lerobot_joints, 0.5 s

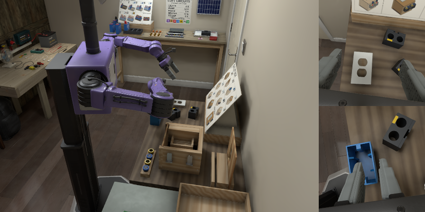R joints 85 17 74 111 50 57 13, 372 123 138, 13 48 -87, 97 -25 0, 26. L joints 127 101 48 131 53 60 3, 481 337 238, 61 -20 -77, -31 -95 0, 94. Torso joints 823. Base. Camera 300 -1140 934, 5 84 -54, 100 -5 1
{"right_j1.pos": 85.0, "right_j2.pos": 16.8, "right_j3.pos": 74.4, "right_j4.pos": 111.3, "right_j5.pos": 50.1, "right_j6.pos": 56.9, "right_j7.pos": 12.7, "right_grip.pos": 28, "left_j1.pos": 126.6, "left_j2.pos": 100.6, "left_j3.pos": 48.2, "left_j4.pos": 131.1, "left_j5.pos": 53.2, "left_j6.pos": 60.1, "left_j7.pos": 2.7, "left_grip.pos": 100, "t1.pos": 822.5, "forward.pos": 0.0, "left.pos": 0.0, "turn_left.pos": 0.0}

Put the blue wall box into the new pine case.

{"right_j1.pos": 82.0, "right_j2.pos": 14.5, "right_j3.pos": 72.7, "right_j4.pos": 107.4, "right_j5.pos": 48.1, "right_j6.pos": 54.4, "right_j7.pos": 12.8, "right_grip.pos": 28, "left_j1.pos": 126.5, "left_j2.pos": 100.6, "left_j3.pos": 48.2, "left_j4.pos": 131.1, "left_j5.pos": 53.2, "left_j6.pos": 60.2, "left_j7.pos": 2.7, "left_grip.pos": 100, "t1.pos": 822.5, "forward.pos": 0.0, "left.pos": 0.0, "turn_left.pos": 0.0}
